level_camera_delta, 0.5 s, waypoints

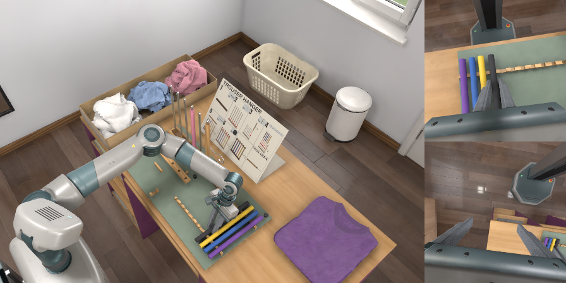R 119 1130 153, 0 100 0, -62 0 79, 128. L 2 1407 684, -27 94 -22, -62 0 78, 21. Base. Camera 1442, 0 78 63, 100 0 0

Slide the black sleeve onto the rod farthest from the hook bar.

R500500500500500500500 L500500500500500500493 B500500500
